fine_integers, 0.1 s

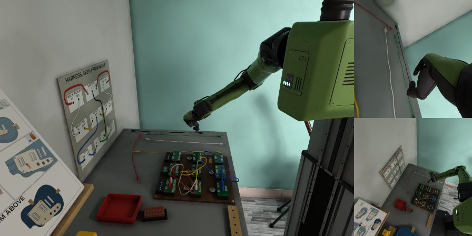R 266 -554 892, -29 -35 -89, 49 -85 18, 10, tips 17 29 106, 17 65 108, 7 43 74, -10 41 66. Base. Camera 529 529 1412, -15 -91 -38, -99 17 -2
26593,-55449,89239,27337,6692,-5348,957,1718,2946,10622,1749,6493,10775,654,4312,7414,-1012,4053,6558,0,0,0

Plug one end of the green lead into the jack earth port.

23510,-56925,88737,27379,5081,-6996,965,1740,2892,10660,1757,6521,10759,652,4320,7431,-1013,4080,6486,1,0,-2
